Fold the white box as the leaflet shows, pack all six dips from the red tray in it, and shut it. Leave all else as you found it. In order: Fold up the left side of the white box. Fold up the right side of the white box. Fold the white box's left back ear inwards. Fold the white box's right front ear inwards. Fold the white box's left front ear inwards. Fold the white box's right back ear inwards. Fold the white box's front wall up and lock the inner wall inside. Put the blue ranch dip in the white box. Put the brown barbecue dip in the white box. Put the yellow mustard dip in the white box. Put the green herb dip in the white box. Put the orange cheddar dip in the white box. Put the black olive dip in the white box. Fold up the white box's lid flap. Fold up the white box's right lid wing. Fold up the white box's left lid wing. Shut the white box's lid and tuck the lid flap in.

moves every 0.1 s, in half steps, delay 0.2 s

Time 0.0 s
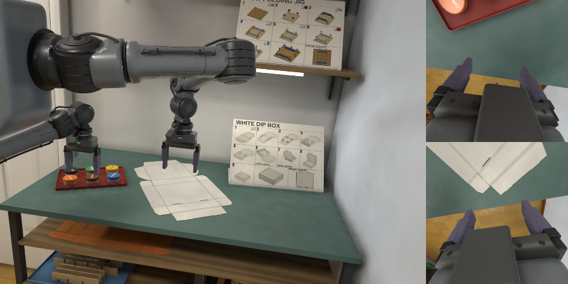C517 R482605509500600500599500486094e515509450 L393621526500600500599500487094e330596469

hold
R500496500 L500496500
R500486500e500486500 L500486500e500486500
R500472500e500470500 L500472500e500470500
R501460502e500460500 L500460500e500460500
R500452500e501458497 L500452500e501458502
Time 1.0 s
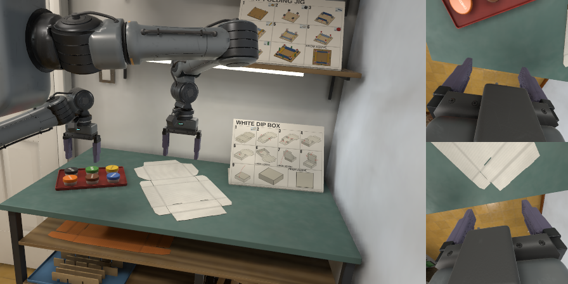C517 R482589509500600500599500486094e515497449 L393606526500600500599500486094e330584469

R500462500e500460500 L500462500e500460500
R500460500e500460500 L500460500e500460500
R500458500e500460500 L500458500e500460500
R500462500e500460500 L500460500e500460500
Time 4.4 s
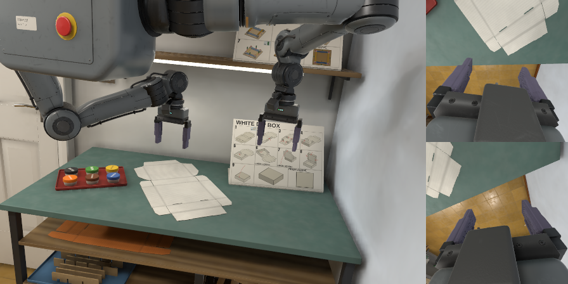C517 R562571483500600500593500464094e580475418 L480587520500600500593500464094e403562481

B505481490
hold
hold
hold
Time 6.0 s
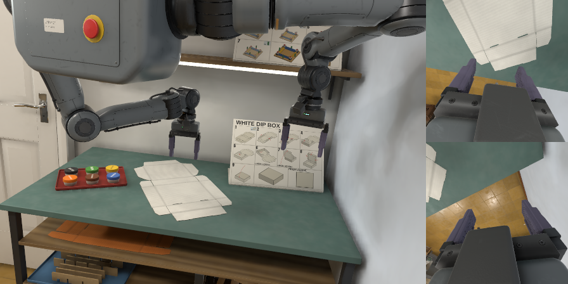C517 R572571478500600500592500461094e589475412 L481606537500600499600500497080e410563483

L465560567500464500500
L468560567501464499500
L468562565503464500500
L471566559501466501500
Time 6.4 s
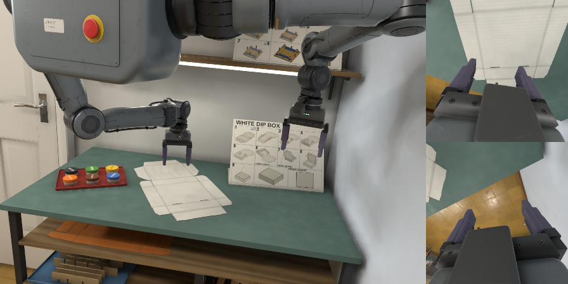C517 R572571477500600500592500461094e589475412 L473619553500600499597500525080e412561487

L481578541500480500500
L490590521501492499500
L497584506
L501566499
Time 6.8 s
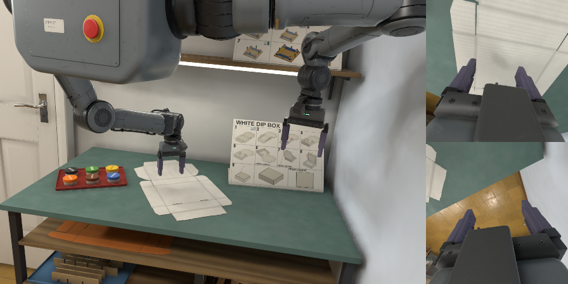C517 R572571477500600500592500461094e589475412 L468639562500600499591500542080e418558492

L503546500
L500532500
L500516500
hold
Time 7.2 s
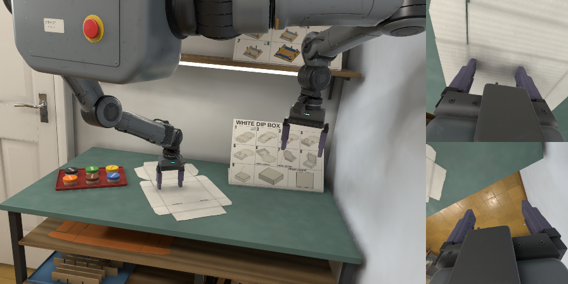C517 R572571478500600500592500461094e589475412 L468648562500600500591500541080e422555495

hold
L499510482500506500500
L499510465500512500500
L499510450500514500500
L498510446500514500500
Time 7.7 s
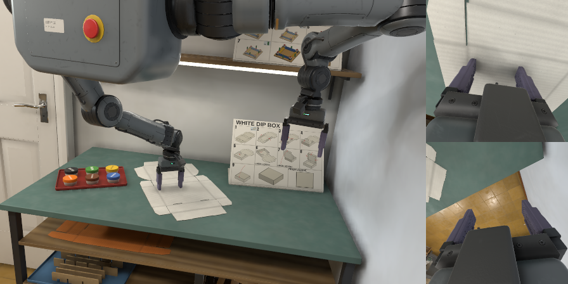C517 R572571478500600500592500461094e589475412 L468648561500600500592500539080e420557492

L495510446497516500500
L496510450497516500500
L496510456499512499500
L496510467499508499500
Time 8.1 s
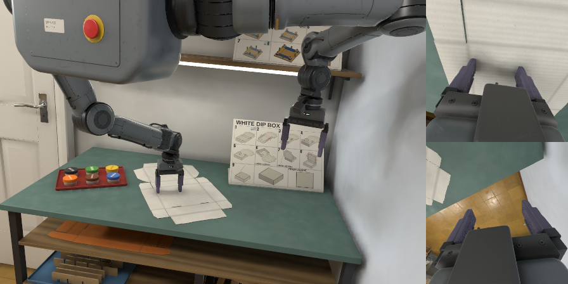C517 R572571478500600500592500461094e589475412 L468648552500600501596500528080e416561484

L497510483
L499510496499502501500
L499512499
hold
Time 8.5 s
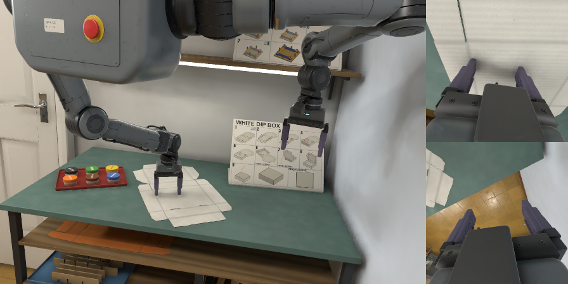C517 R572571478500600500592500461094e589475412 L468648548500600500597500523080e415561483

L497512497500500500500
hold
hold
L493512487500512500500
L489510480500524500500
